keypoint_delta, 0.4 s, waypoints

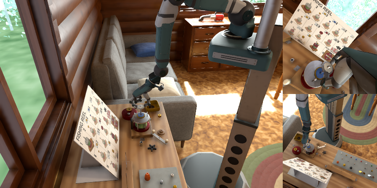R -15 686 934, 2 100 -10, -100 1 -3, 22, tips 18 21 108, 17 70 108, 6 45 62. Base. Camera 839, -1 54 84, 100 1 0

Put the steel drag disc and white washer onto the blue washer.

R500535499485501501515501502t502521491i504481490m500500500
